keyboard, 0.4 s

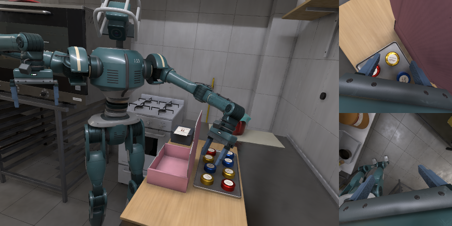R -465 232 698, 0 100 0, -85 0 -52, 110. L 208 399 704, -36 91 -21, -50 1 86, 76. Base. Camera 529, 3 31 95, 100 -10 0

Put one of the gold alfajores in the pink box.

L> d1 f33 s3
